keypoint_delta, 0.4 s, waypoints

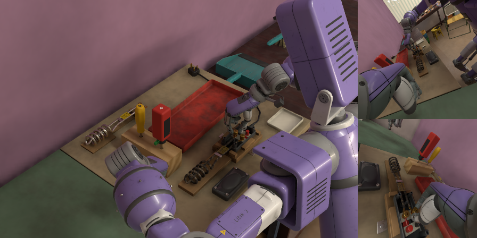R 211 1022 1169, 0 100 -1, -100 0 -8, 4, tips 15 33 125, 15 62 126, 7 43 74, -10 40 66. L -38 945 829, 0 100 0, -49 0 -87, 0, tips 21 -44 80, 17 -46 124, 6 -44 75, -10 -40 66. Base. Camera 1926, 1 64 77, 100 -2 0

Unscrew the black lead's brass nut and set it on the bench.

R500500500493500509507500493t501508498i501491498m500500496r500500497 L500500500500500500500500500t500500499i499499501m500500501r500500501
